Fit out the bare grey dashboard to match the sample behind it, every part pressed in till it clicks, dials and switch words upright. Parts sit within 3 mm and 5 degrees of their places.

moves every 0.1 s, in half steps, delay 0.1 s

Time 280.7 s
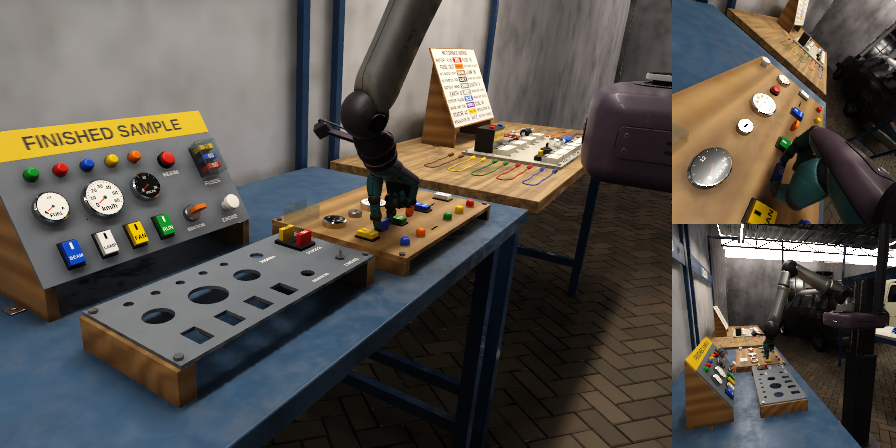C519 R523578482500600500558500582014t515527625i515568626m506543574r490541566l478539559e541445448

Rt501509497i501491497m500500497r500500497l501500498
Rt501515496i502487496
Rt501514496m500500497r500500497l501501497
R502498499m500500497r500500497
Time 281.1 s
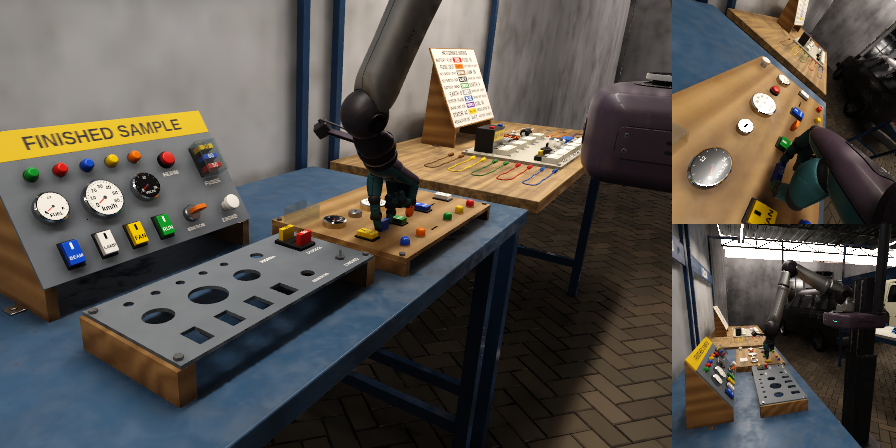C519 R523578482500600500558500582012t515528624i515567625m506544571r490540564l479539557e541445448

R502494499m500500497l500500498
R502488499i501487497m500500497r500500497l500500498
R502482499
R502474499m500500497r500500497l500501498
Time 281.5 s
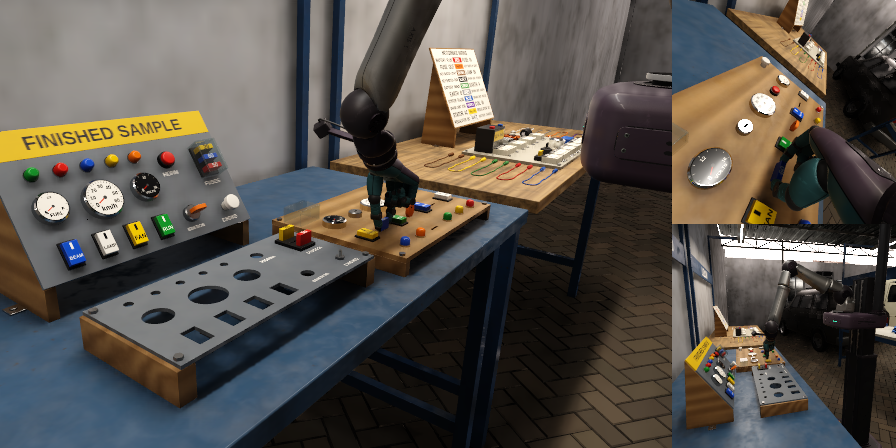C519 R523577482500600500557500582012t515528624i515567625m506544568r490540560l479540555e541444448

R500468500
R498456496m500500497r500501498l500501498
R491440491
R473430475m500501498r499501498l500501498
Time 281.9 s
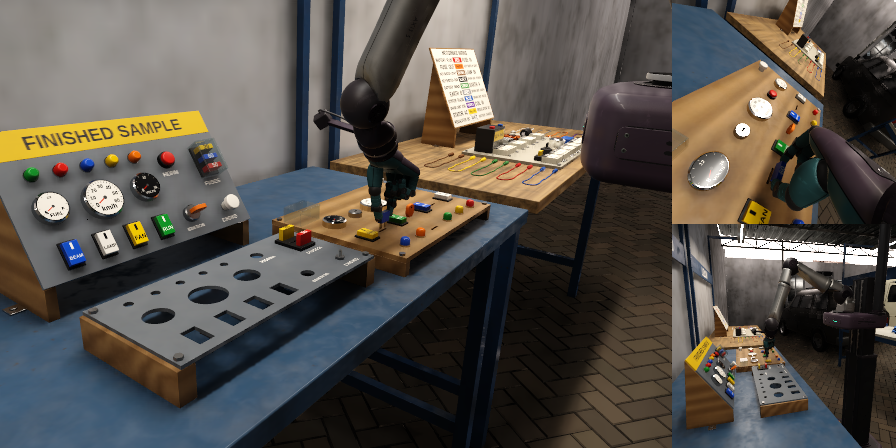C519 R522572482500600500558500582012t515528624i515567625m506544565r491541558l479541552e543439446

R445430452
R418444430
R398462415r500502499
R387480406
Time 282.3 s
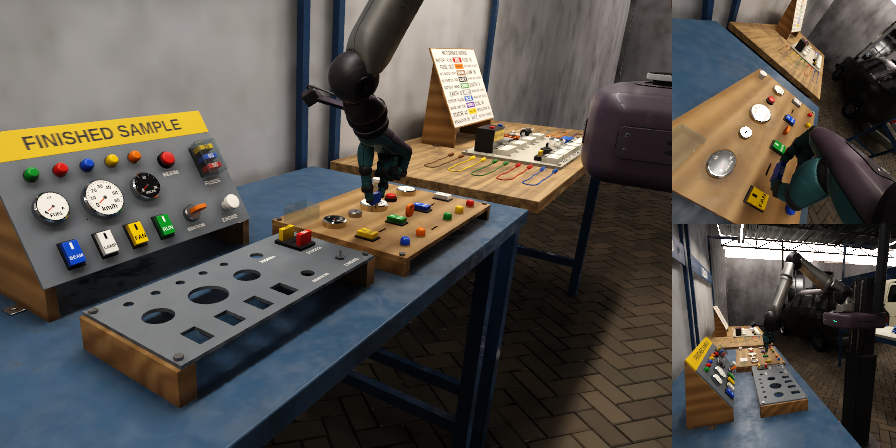C519 R516563477500600500558500582012t515528624i515567625m506545563r490541556l478542551e544434443

R385492403
R385500403e436536452
R388508404
R403518417
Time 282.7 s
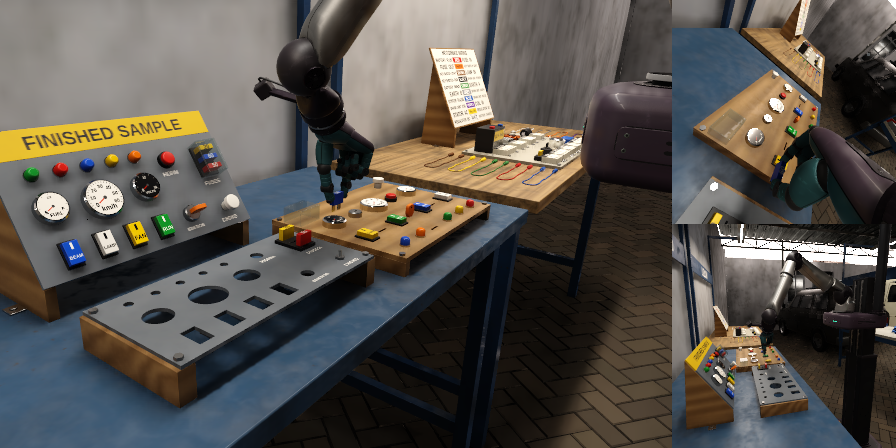C519 R498561463500600500558500582012t515528624i515567625m506545563r490543556l478542551e535437436

R431532439
R459536464
R482534484
R495522494
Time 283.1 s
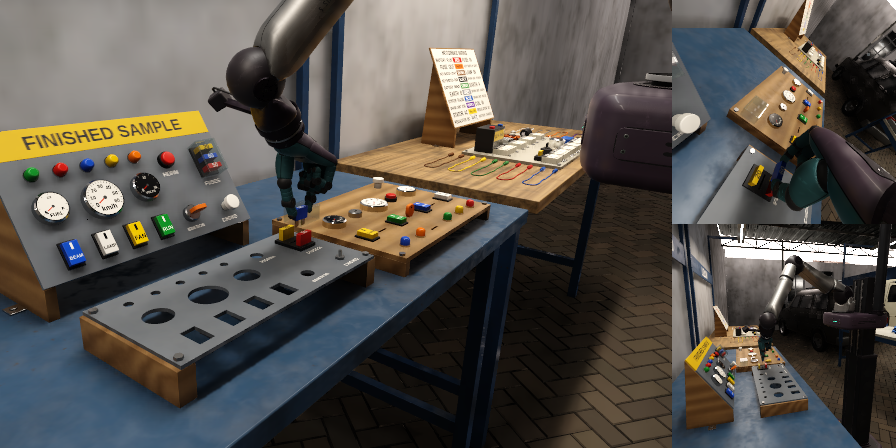C519 R484565451500600500558500582012t515528624i515567625m506545563r490543556l478542551e526446430

hold
R502504499
hold
hold
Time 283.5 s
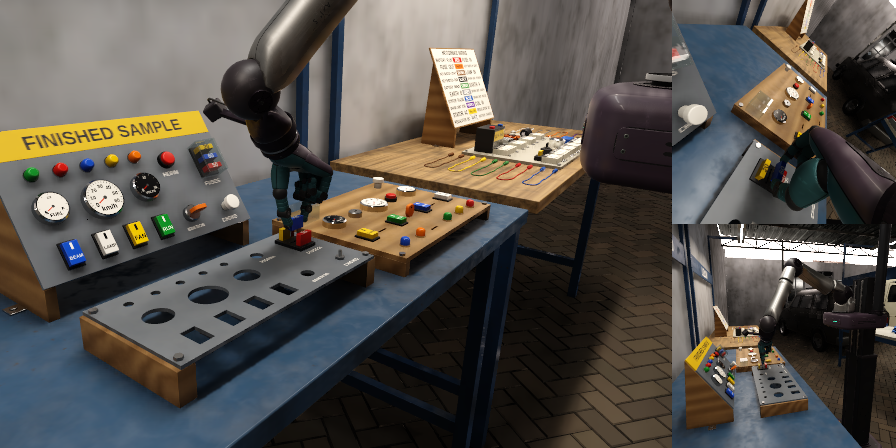C519 R484567451500600500558500582012t515528624i515567625m506545563r490543556l478542551e525447430

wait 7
R503498503
hold
hold
R503504501
R502510499t500512497i502486496
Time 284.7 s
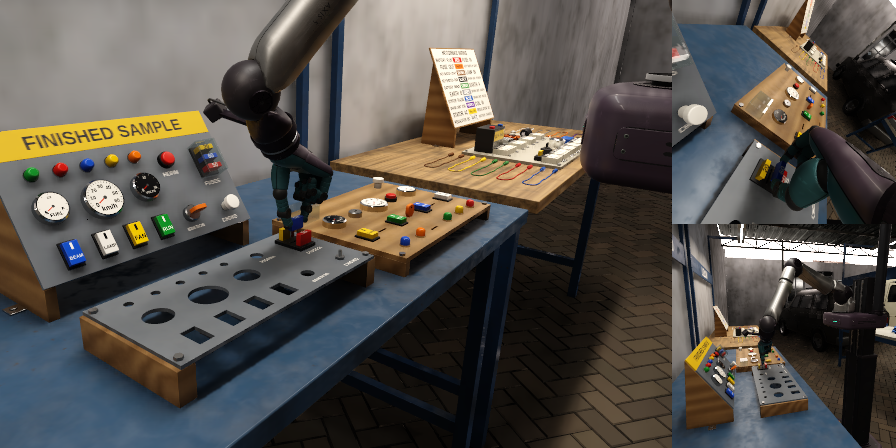C519 R484568451500600500558500582012t515528624i515567625m506545563r490543556l478542551e526447430

R502512499
R502510499
R503508501501502502500
R503508501
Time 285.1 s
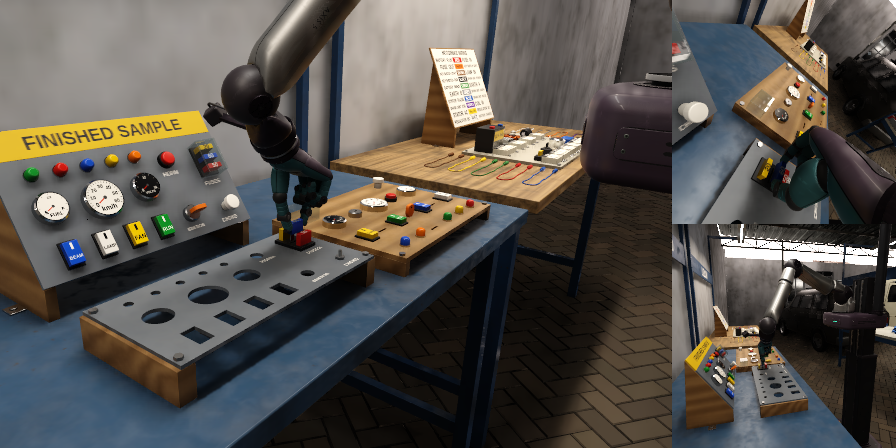C519 R484569451500600500558500582013t515528624i515567625m506545563r490543556l478542551e525449431

R503506501
R503504501500498500500
hold
hold
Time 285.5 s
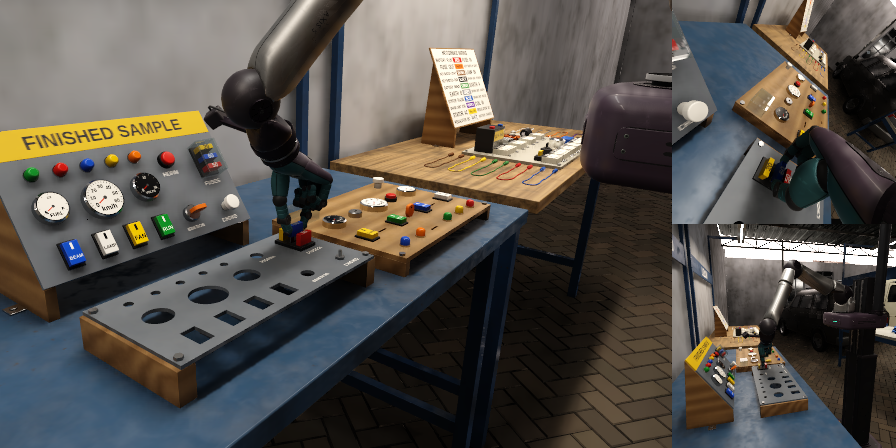C519 R484570451500600501558500582013t515528624i515567625m506545563r490543556l478542551e525449431

hold
R501498502491500491500
R499496503484500479500
R497496503478500471500
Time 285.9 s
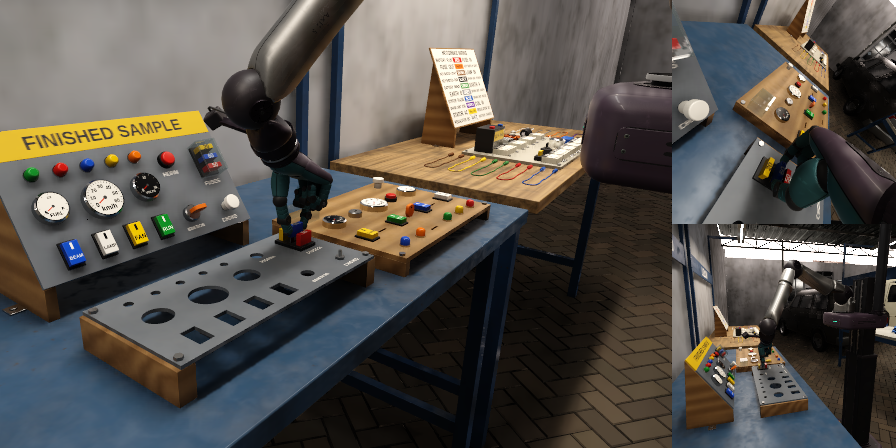C519 R484570451501600500557500582013t515528624i515567625m506545563r490543556l478542551e525450431

R495496504476500467500
R495494504475500465500
R495494504475500465500
R495496504475500463500
